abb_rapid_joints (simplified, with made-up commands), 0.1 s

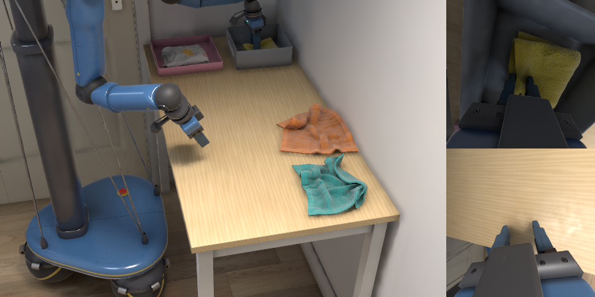R joints 47 -14 125 33 -106 -51, 348 -334 80, 41 32 -86, 30 -93 -21, 50. L joints 10 42 46 1 -82 -3, 680 314 34, 10 0 -99, 12 -99 1, 25. Torso joints 667. Base. Camera 147 -1751 1093, 15 79 -60, 98 -19 0
T_ROB_R: MoveAbsJ [47.0,-13.6,124.9,32.5,-105.8,-51.1], v10, fine, tool0;
T_ROB_R: g_MoveTo 49.8;
T_ROB_L: MoveAbsJ [9.7,41.9,45.8,0.9,-82.0,-2.7], v10, fine, tool0;
T_ROB_L: g_MoveTo 24.9;
Set_torso [666.8];
Set_base [0.0,0.0,0.0];

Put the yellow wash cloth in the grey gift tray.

T_ROB_L: MoveAbsJ [9.5,42.1,45.3,0.9,-81.7,-2.5], v20, fine, tool0;
T_ROB_L: g_MoveTo 21.9;
